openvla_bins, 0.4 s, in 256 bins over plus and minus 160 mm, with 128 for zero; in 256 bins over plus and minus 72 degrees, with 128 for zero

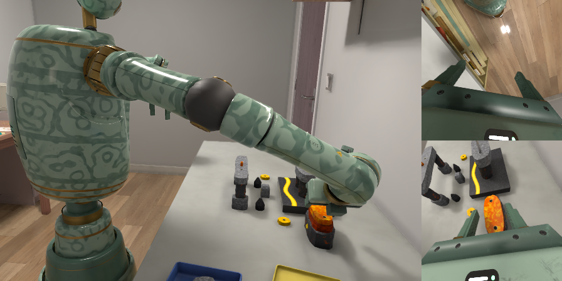R 273 154 724, 7 42 91, 99 5 -10, 59. L -223 -113 1301, -2 96 26, -67 -21 71, 110. Base. Camera 422, 2 -96 -26

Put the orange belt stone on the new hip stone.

128 136 130 128 128 128 137 128 128 128 128 128 128 255 128 128 128
